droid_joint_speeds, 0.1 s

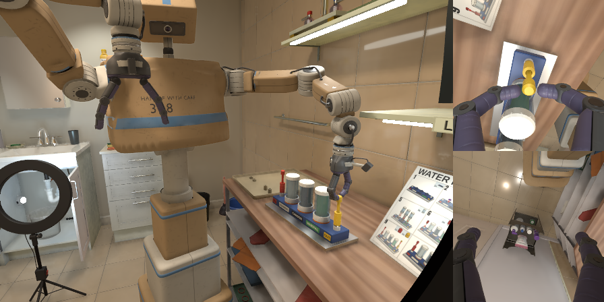R joints 134 28 -95 121 -83 41 94, 293 -187 1235, 0 0 -100, 0 100 0, 126, tips 0 -74 146, 0 74 147. L joints 92 38 -117 69 -66 10 -139, 453 387 956, 0 0 -100, 14 -99 0, 19, tips 0 19 130, 0 -17 130. Torso joints 625. Base. Camera 896 -298 1286, -84 50 -22, 52 85 -2

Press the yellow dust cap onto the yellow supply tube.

[0.00, 0.00, 0.00, 0.00, 0.00, 0.00, 0.00, 0.00, 0.000, 0.000, 0.000, 0.000, 0.000, 0.000, 0.00, 0.00, 0.00, 0.00, 0.00, 0.00, 0.00, 0.80, 0.000, 0.000, 0.000, 0.000, 0.000, 0.000, 0.000, 0.000, 0.000, 0.00]
